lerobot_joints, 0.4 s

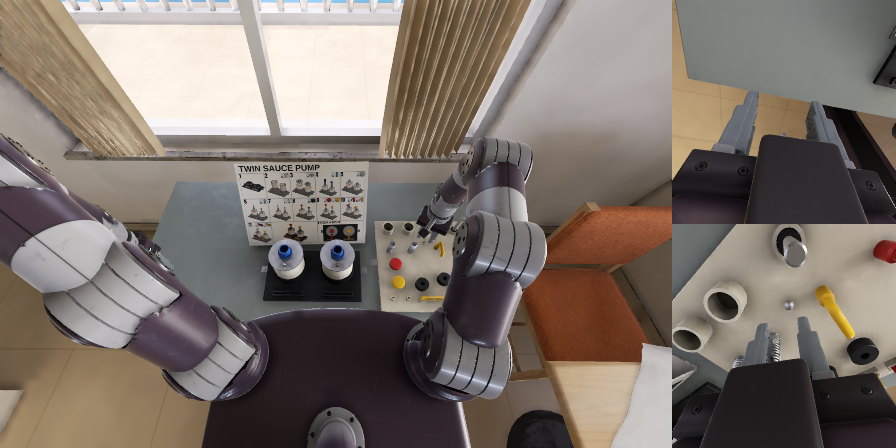R joints 17 50 27 81 0 23 12, 459 -307 65, -1 0 -100, -48 -88 0, 30. L joints 53 26 15 113 0 27 -52, 274 466 215, -1 -1 -100, 2 -100 1, 54. Torso joints 810. Base. Head 0 58. Camera 12 1 863, 53 0 -85, 0 -100 0
{"right_j1.pos": 16.6, "right_j2.pos": 50.2, "right_j3.pos": 27.1, "right_j4.pos": 80.8, "right_j5.pos": 0.2, "right_j6.pos": 22.6, "right_j7.pos": 12.1, "right_grip.pos": 32, "left_j1.pos": 52.6, "left_j2.pos": 26.0, "left_j3.pos": 14.7, "left_j4.pos": 112.7, "left_j5.pos": 0.4, "left_j6.pos": 27.2, "left_j7.pos": -51.6, "left_grip.pos": 57, "t1.pos": 809.8, "forward.pos": 0.0, "left.pos": 0.0, "turn_left.pos": 0.0, "pan.pos": 0.1, "tilt.pos": 58.1}

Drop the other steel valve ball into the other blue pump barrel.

{"right_j1.pos": 18.3, "right_j2.pos": 53.7, "right_j3.pos": 26.7, "right_j4.pos": 77.8, "right_j5.pos": -0.3, "right_j6.pos": 22.1, "right_j7.pos": 11.9, "right_grip.pos": 32, "left_j1.pos": 52.6, "left_j2.pos": 26.0, "left_j3.pos": 14.8, "left_j4.pos": 112.7, "left_j5.pos": 0.4, "left_j6.pos": 27.1, "left_j7.pos": -51.5, "left_grip.pos": 57, "t1.pos": 809.8, "forward.pos": 0.0, "left.pos": 0.0, "turn_left.pos": 0.0, "pan.pos": 0.1, "tilt.pos": 58.1}
